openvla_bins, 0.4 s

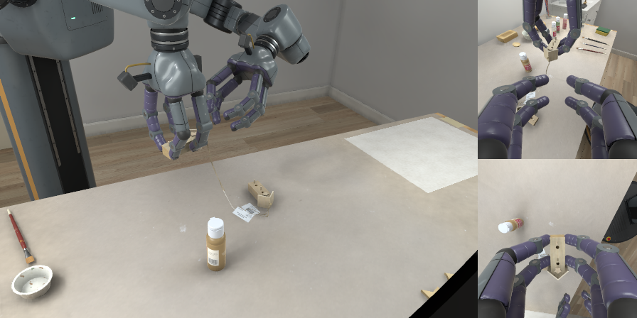R -113 -29 698, -1 85 52, -66 -40 63, 19, tips 22 -19 175, 22 20 175, -22 20 175, -22 -19 175. L -33 -95 812, -49 83 -27, -81 -32 49, 30, tips 22 25 176, 22 -25 176, -22 -25 176, -22 25 176. Camera 525, 2 -85 -52

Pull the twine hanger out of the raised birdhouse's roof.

116 124 124 129 92 106 8 128 128 128 128 128 128 128 128 128 128 128 128 106 144 103 128 128 128 51 128 128 128 128 128 128 128 128 128 128 128 128
